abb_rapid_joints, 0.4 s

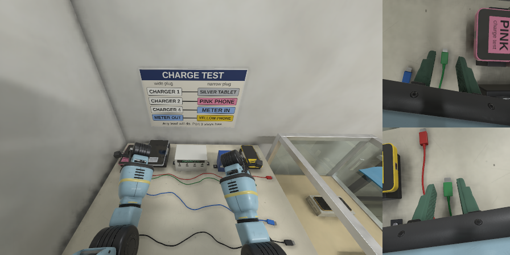R joints 33 -11 -2 81 -49 -102 80, 479 -296 36, 3 -62 -78, -100 -6 1, 34. L joints 39 -9 6 75 -42 -96 70, 523 324 35, 9 51 -85, 98 -19 -1, 34. Torso joints 512. Base. Camera 107 0 632, 81 0 -59, 0 -100 0
T_ROB_R: MoveAbsJ [32.7,-10.7,-1.8,81.0,-49.1,-102.1,80.0], vmax, fine, tool0;
T_ROB_R: g_MoveTo 34.3;
T_ROB_L: MoveAbsJ [39.0,-8.9,6.1,75.3,-41.7,-95.6,69.9], vmax, fine, tool0;
T_ROB_L: g_MoveTo 34.3;
Set_torso [511.7];
Set_base [0.0,0.0,0.0];

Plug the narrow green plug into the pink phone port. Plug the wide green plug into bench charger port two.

T_ROB_R: MoveAbsJ [35.5,-10.9,-0.6,73.1,-49.1,-103.0,89.3], vmax, fine, tool0;
T_ROB_L: MoveAbsJ [41.2,-9.5,7.8,68.3,-43.6,-94.9,78.1], vmax, fine, tool0;
Set_base [0.1,0.0,0.0];
